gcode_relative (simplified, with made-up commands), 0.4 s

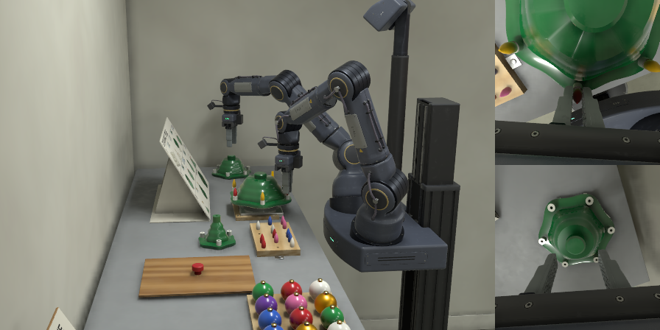R 459 -551 983, 0 0 -100, -34 -94 0, 54. L 311 -28 941, 0 0 -100, -50 -87 0, 12. Base. Camera 605 1850 1524, -8 -96 -26, -100 9 0

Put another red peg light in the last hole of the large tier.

T1 G91 G1 X1.1 Y3.7 Z-22.2
T2 G91 G1 X0.0 Y0.0 Z0.0 A0.0 B0.0 C0.0 S7.5
